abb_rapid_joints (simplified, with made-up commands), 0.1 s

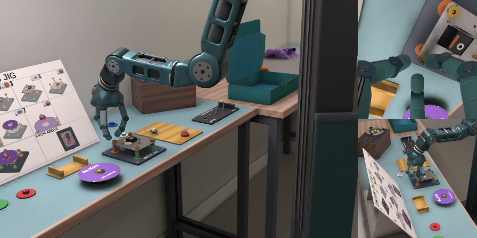R joints 19 11 88 -12 -61 -162, 487 -159 68, -1 0 -100, -82 57 1, 21, tips 0 -19 153, 17 10 153, -17 10 153. Torso joints 831. Base. Camera 175 1090 543, 8 -94 -32, -100 -7 -3
MoveAbsJ [19.0,10.8,88.3,-11.7,-60.9,-161.8], v10, fine, tool0;
g_MoveTo 21.5;
Set_thumb [0.0,-18.9,152.5];
Set_index [16.5,9.5,152.5];
Set_middle [-16.6,9.6,152.6];
Set_torso [830.9];
Set_base [0.0,0.0,0.0];

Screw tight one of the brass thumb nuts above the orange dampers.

MoveAbsJ [19.0,11.3,87.3,-11.8,-60.4,-161.7], v80, fine, tool0;
Set_thumb [0.0,-19.4,152.9];
Set_index [16.1,9.9,152.5];
Set_middle [-17.3,9.8,152.5];
Set_base [-2.0,0.0,0.0];
